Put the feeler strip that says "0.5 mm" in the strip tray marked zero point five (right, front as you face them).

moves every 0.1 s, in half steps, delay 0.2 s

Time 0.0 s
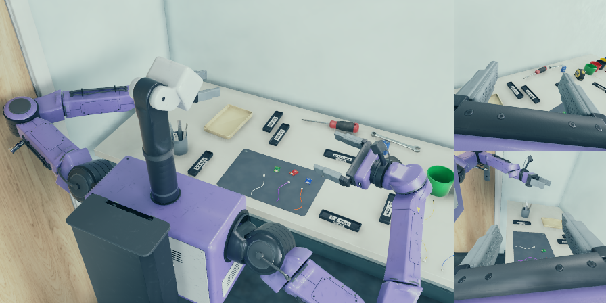C541 R551704486423507563556462573094e568739382 L478708575591507541541503409094e349699524

hold
R500496500 L500496500
R500486500e500486500 L500486500e500486500
R500472500e500472500 L500472500e500472500
R500456500e500456500 L500456500e500456500
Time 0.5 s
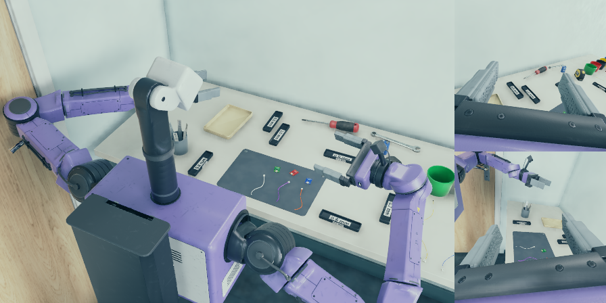C541 R551704486423507563556462573094e568739382 L478708575591507541541503409094e349699524

R500442500e502446501 L498442499e501444498
R500434500e503442503 L500434500e501436498
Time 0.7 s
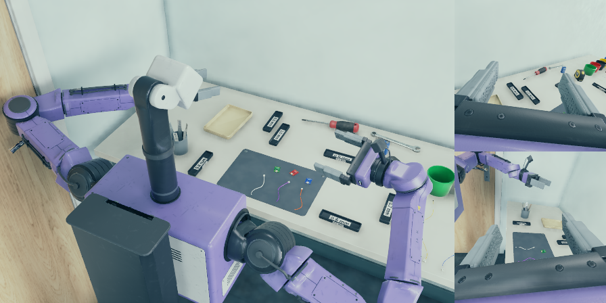C541 R551702486423507563556462573094e569738382 L478706575591507541541503409094e349697524

R500434500e503440503 L500434500e501436498
R500440500e502442501 L500438500e501440498
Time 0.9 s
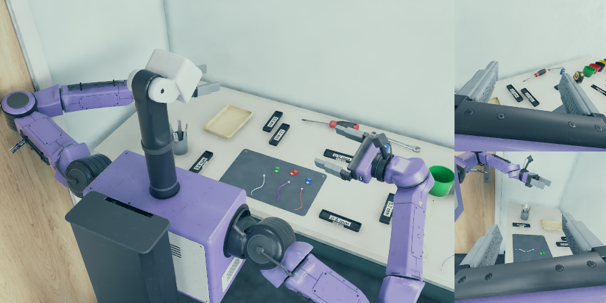C541 R551697486423507563556462573094e569733382 L478702575591507541541503409094e349693524

R500446500e500446500 L500446500e500446500
R500448500e500448500 L500448500e500446500
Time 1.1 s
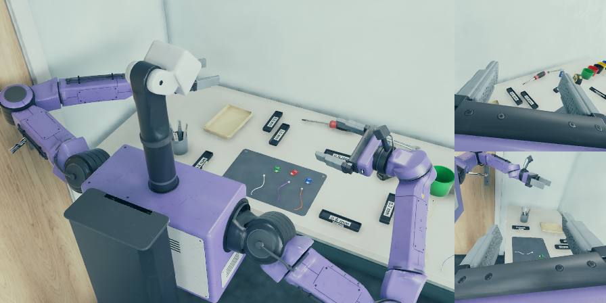C541 R551692486423507563556462573094e569729382 L478696575591507541541503409094e349687524

R500446500e500448500 L500448500e500446500
R500446500e500446500 L500446500e500446500
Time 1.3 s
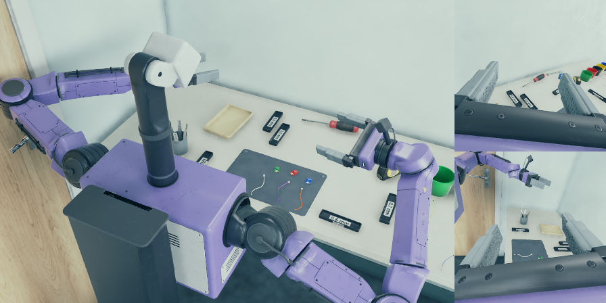C541 R551687486423507563556462573094e569724382 L478691575591507541541503409094e349683524

R500446500e500446500 L500446500e500448500
R500448500e498448499 L498448499e500450500
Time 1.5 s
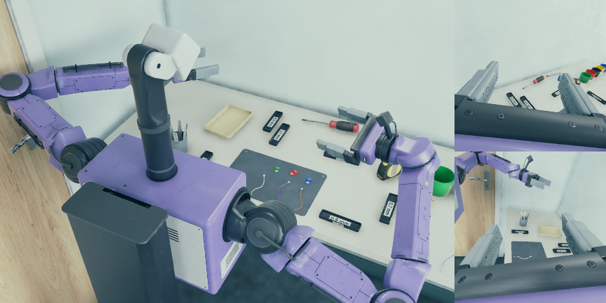C541 R551683486423507563556462573094e569720382 L478687575591507541541503409094e349678524

R498448499e498446499 L498448499e498448499
R498444499e498444499 L500444500e500444500
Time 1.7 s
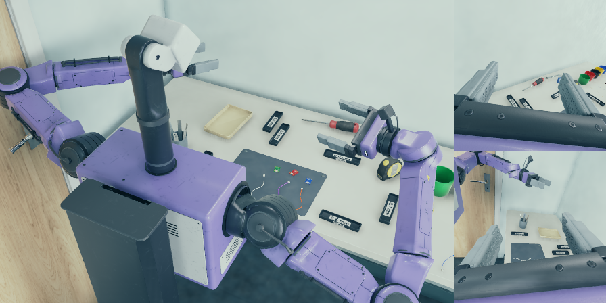C541 R551679486423507563556462573094e569715382 L478683575591507541541503409094e349674524

R498446499e499444498 L500446500e499446502
R500456500e497448497 L500456500e499454504
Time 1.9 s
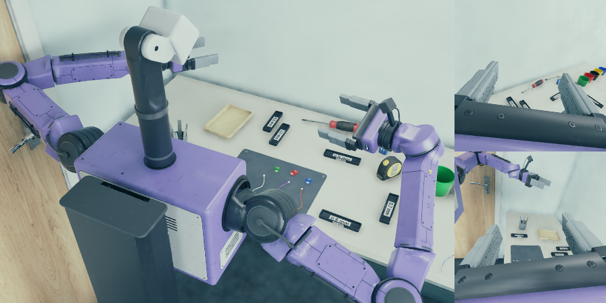C541 R551674486423507563556462573094e569711382 L478678575591507541541503409094e349670524

R500472500e496466499 L500470500
Re497480497
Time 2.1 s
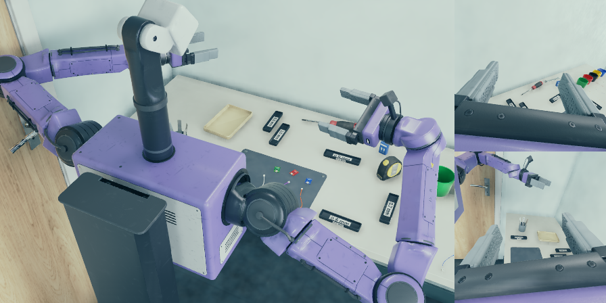C541 R551670486423507563556462573094e569706382 L478674575591507541541503409094e349665524

L500496500
hold
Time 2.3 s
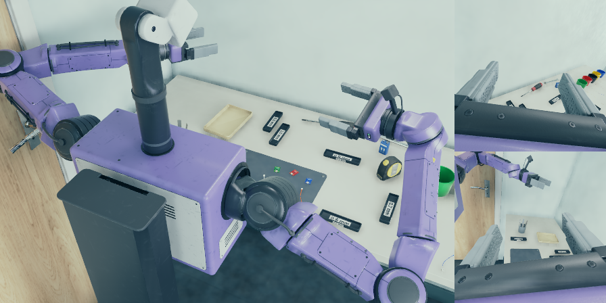C541 R551667486423507563556462573094e569703382 L478671575591507541541503409094e349662524

hold
B500500499
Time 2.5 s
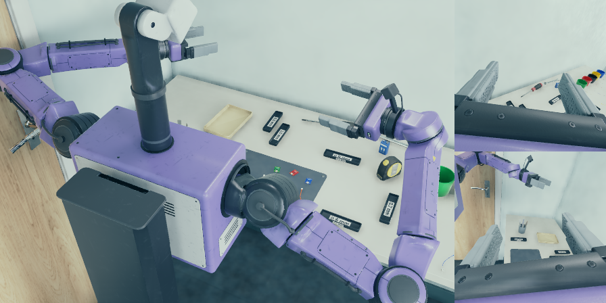C541 R551666486423507563556462573094e568702382 L478670575591507541541503409094e349661524

B496500492
B489500478
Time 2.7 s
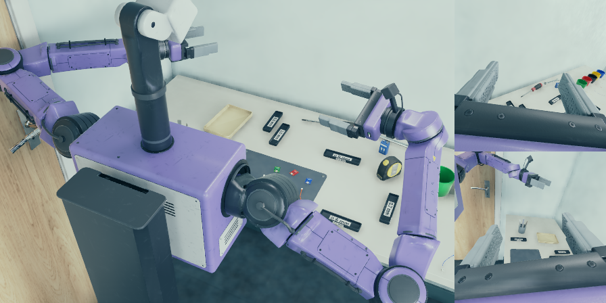C541 R551666486423507563556462573094e568702381 L478670575591507541541503409094e349661524

L501496496 B481501461
R501496490 B475501447
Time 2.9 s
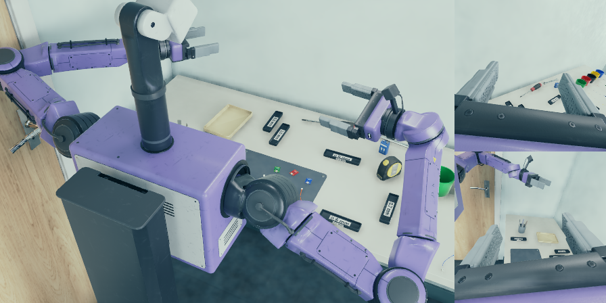C541 R551667484424507564557462573094e568702380 L480671574592507540539503408094e350661525

L501494490 B470502438
R500498494 L501498496 B467502432
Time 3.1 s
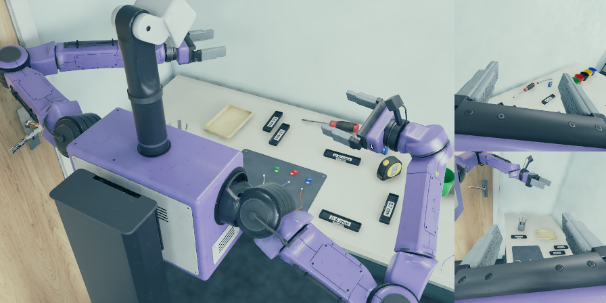C541 R552666473428507569562462569094e563702371 L487671568594507533533503406094e353661527

B466502430
B467502432
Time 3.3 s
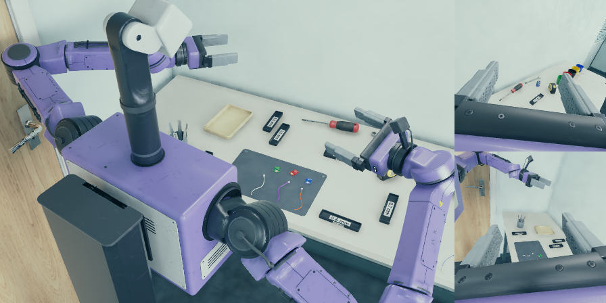C541 R552666456435507576568462562094e553702355 L497670557597507524524503403094e359661530

B470502438
B474501448
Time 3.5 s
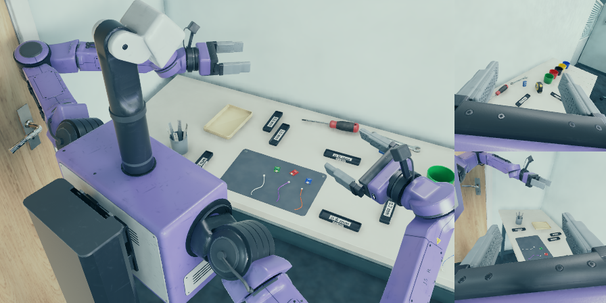C541 R550666439443507582575462555094e541702338 L506670545599507514514503401094e366661532

B481501462
L499502504 B488501476
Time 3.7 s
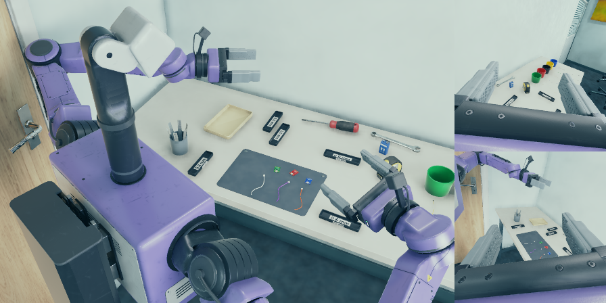C541 R547666424451507587579462547094e527702324 L512670534600507505504503400094e372661534

hold
R504502509 L500502506
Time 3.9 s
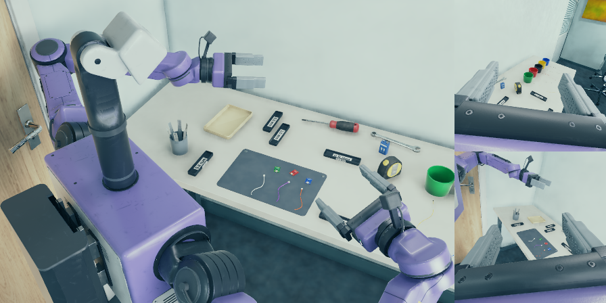C541 R544666415456507590582462543094e518702315 L515670527600507500499503400094e376661535

hold
R501500502
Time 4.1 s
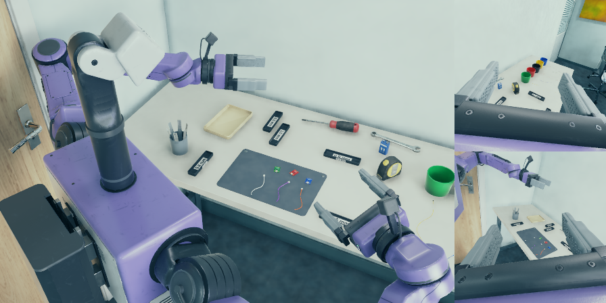C541 R544666414457507590582462543094e515702313 L515670526600507499499503400094e377661535

hold
hold
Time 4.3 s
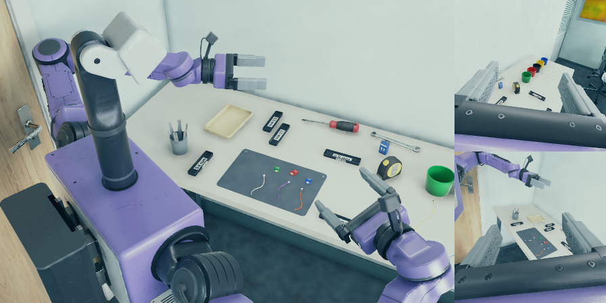C541 R544666416456507590582462543094e516702313 L516670527600507499499503400094e377661535

hold
hold
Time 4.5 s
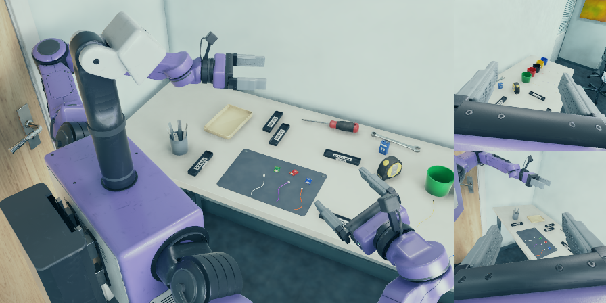C541 R544666415456507590582462543094e516702313 L515670527600507499499503400094e377661535

L499508510500496500500
L496518522498490501500
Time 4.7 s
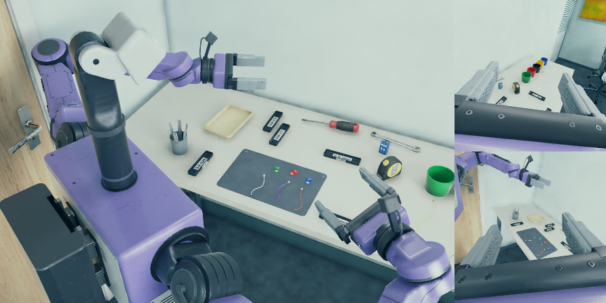C541 R544666415456507590582462543094e516702313 L515670527600507499499503400094e377661535

L492538543497480503500
L487560565494472507500
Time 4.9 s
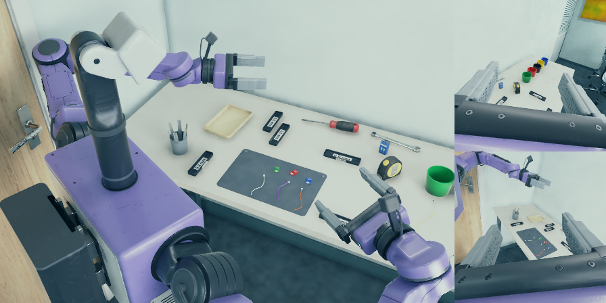C541 R544666415456507590582462543094e516702313 L515671527600507500500503400094e377661535

L483580589491462508500
L480592605491454508500
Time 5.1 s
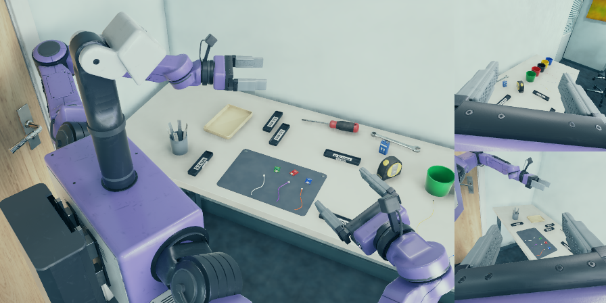C541 R544666415456507590582462543094e516702313 L515674531600508505505502400094e377662535

L478600612491450508500
L475604614491448510500
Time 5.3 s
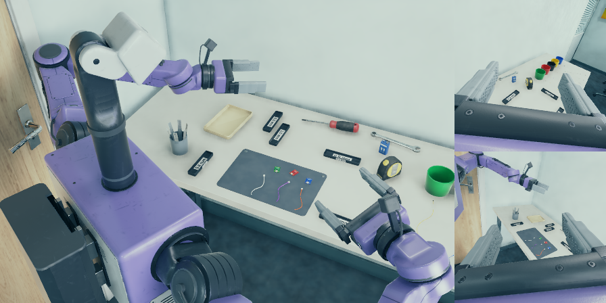C541 R544666415456507590582462543094e516702313 L513680538598511516516500401094e376665536

L473604613489448509500
L468604609489448509500
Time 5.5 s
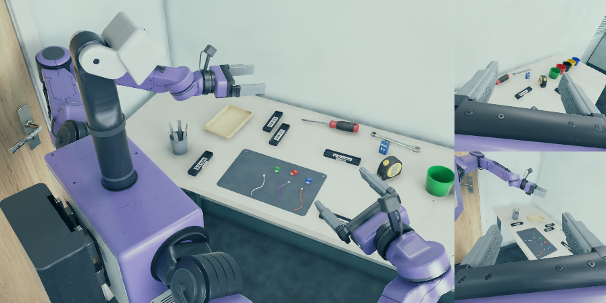C541 R544666415456507590582462543094e516702313 L512689547595513529529498404094e377667536

L454602593491448510500
L438598571491448510500
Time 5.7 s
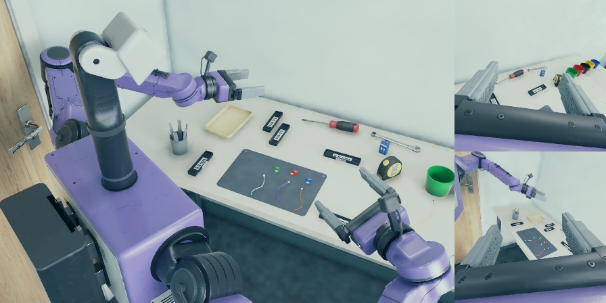C541 R544666415456507590582462543094e516702313 L510697557589517542543496410094e378668537

L414594544491446510500
L394592519491446510500
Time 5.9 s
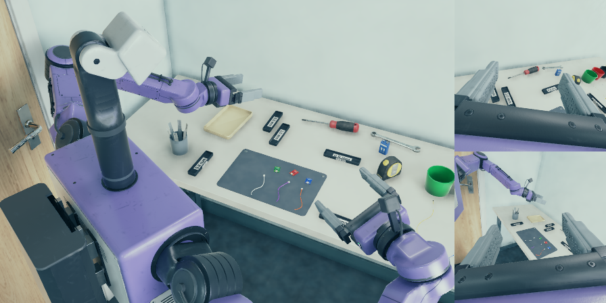C541 R544666415456507590582462543094e516702313 L506705564582520553555495417094e381668538

L380588503491446510500
L373588494489448509500
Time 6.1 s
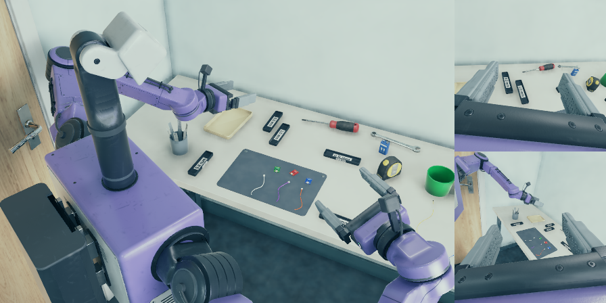C541 R544666415456507590582462543094e516702313 L499713568573524564567495426094e382669538

L370588489489448509500
L368588487489448509500
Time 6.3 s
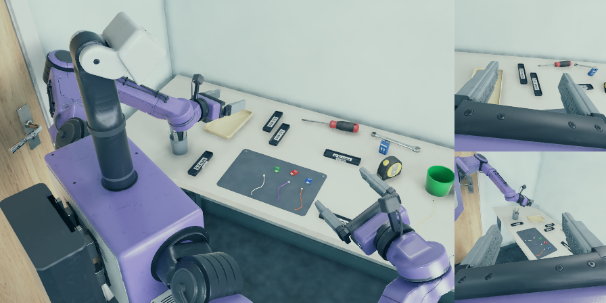C541 R544666415456507590582462543094e516702313 L490720568562527574577495437094e380671538

L369588485491446510500
L369586485491448510500
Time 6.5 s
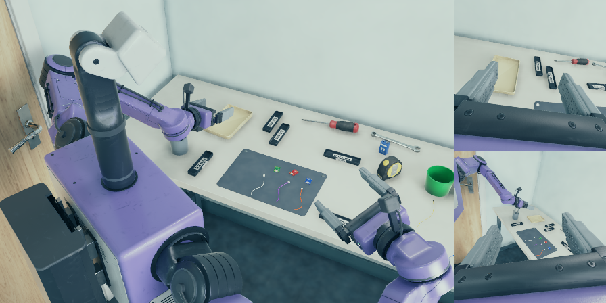C541 R544666415456507590582462543094e516702313 L479727568550531580586495448094e377674537

L377580485491450510500
L389570487491456508500
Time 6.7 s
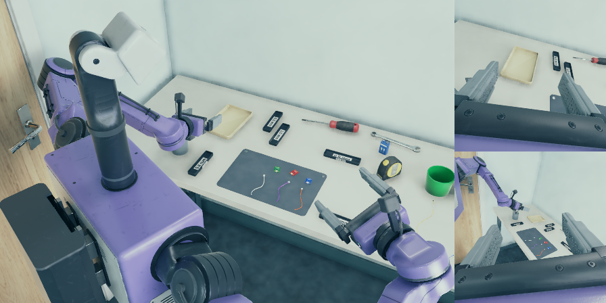C541 R544666415456507590582462543094e516702313 L469734566537535586592496461094e376676537

L416554488494466507500
L440536491494476505500
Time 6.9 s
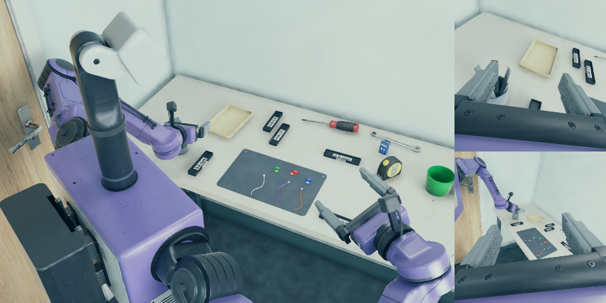C541 R544666415456507590582462543094e516702313 L459741565525538589597498474094e376677537

L466520494497486503500
hold
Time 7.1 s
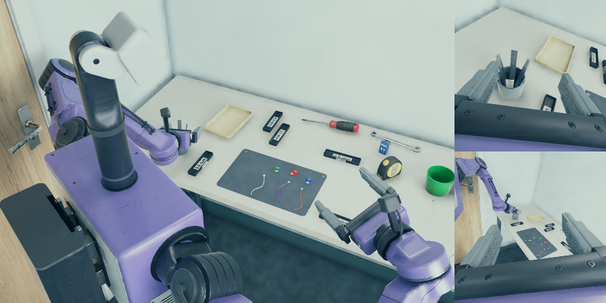C541 R544666415456507590582462543094e516702313 L452745564516540590599499483094e377677537

hold
hold
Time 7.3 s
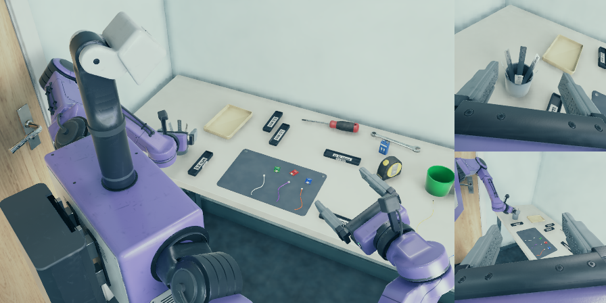C541 R544666415456507590582462543094e516702313 L449747564512541591599500487094e377677538

hold
L499498504496500501460
L497494510489498503460
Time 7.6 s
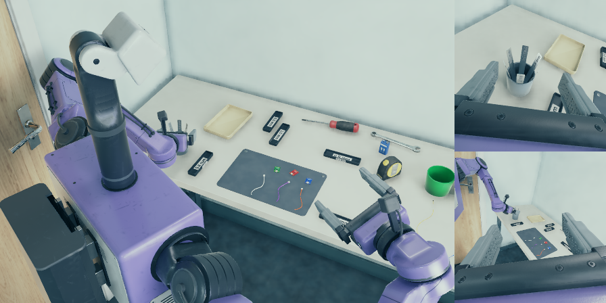C541 R544666415456507590582462543094e516702313 L449747564511541591599500488094e378677538

L497486518478498504460
L497480526468500503469
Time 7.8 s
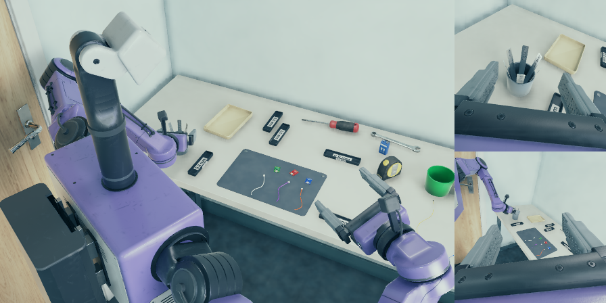C541 R544666415456507590582462543094e516702313 L449747564511541590599500488082e377677538

L497478532457500504500
L495478538449500504500
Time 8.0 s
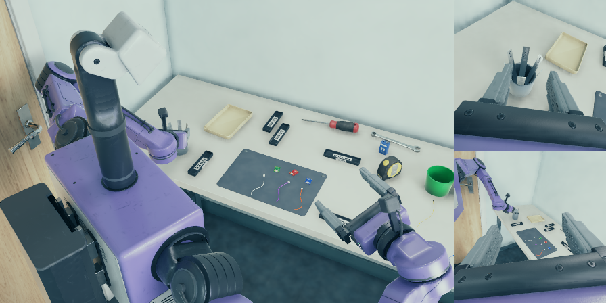C541 R544666415456507590582462543094e516702313 L449746565510546589599501489049e373679536

L497486541444500505500
L497494541443502504500
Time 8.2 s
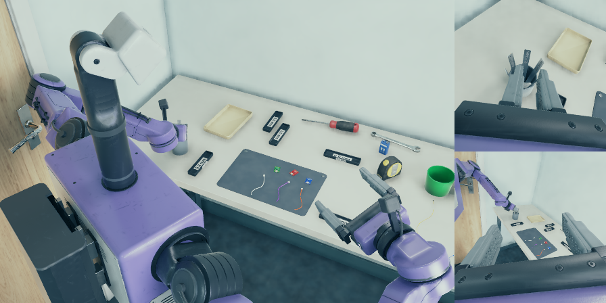C541 R544666415456507590582462543094e516702313 L448745568509555583599501489023e365686530

L498502537445502503500
L497506530451500503500
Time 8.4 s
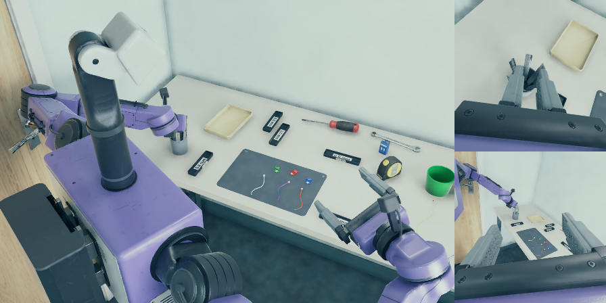C541 R544666415456507590582462543094e516702313 L448743571507567574599501489023e361690527

L498506522462500501500
L500504515475500501500
